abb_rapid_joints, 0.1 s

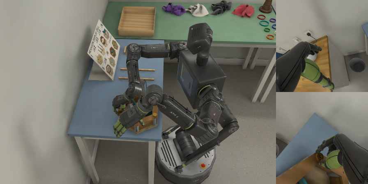R joints 95 12 -97 94 59 -92 103, 523 0 967, 0 0 -100, 94 -35 0, 4, tips 3 32 125, 28 57 126, 7 45 69, -10 41 63, -21 40 56. L joints 125 50 -81 74 87 -97 23, 523 341 1286, -1 0 -100, -100 0 1, 96, tips 15 12 123, 21 -106 124, 4 -106 125, -13 -107 122, -28 -104 102. Torso joints 407. Base. Camera 621 955 2207, -15 -65 -75, -97 26 -3
T_ROB_R: MoveAbsJ [95.5,11.9,-97.1,94.0,58.5,-91.8,103.4], vmax, fine, tool0;
T_ROB_R: g_MoveTo 4.2;
T_ROB_R: Set_thumb [3.4,31.8,125.0];
T_ROB_R: Set_index [27.8,56.9,125.9];
T_ROB_R: Set_middle [6.5,45.1,69.3];
T_ROB_R: Set_ring [-9.6,41.2,62.9];
T_ROB_R: Set_little [-21.3,40.3,56.3];
T_ROB_L: MoveAbsJ [124.7,50.2,-80.8,73.7,86.6,-97.3,23.1], vmax, fine, tool0;
T_ROB_L: g_MoveTo 96.0;
T_ROB_L: Set_thumb [15.1,12.0,123.1];
T_ROB_L: Set_index [21.1,-105.7,124.2];
T_ROB_L: Set_middle [4.0,-106.2,125.3];
T_ROB_L: Set_ring [-12.5,-106.9,121.5];
T_ROB_L: Set_little [-28.1,-104.4,102.2];
Set_torso [407.4];
Set_base [0.0,0.0,0.0];

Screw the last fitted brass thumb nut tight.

T_ROB_R: MoveAbsJ [95.4,11.8,-97.1,94.0,58.5,-91.8,103.4], vmax, fine, tool0;
T_ROB_R: g_MoveTo 0.0;
T_ROB_R: Set_thumb [16.0,43.1,122.6];
T_ROB_R: Set_index [21.3,44.3,120.6];
T_ROB_R: Set_middle [6.5,45.0,69.3];
T_ROB_R: Set_ring [-9.7,41.3,63.1];
T_ROB_R: Set_little [-20.6,40.4,55.5];
Set_base [0.0,0.1,0.0];
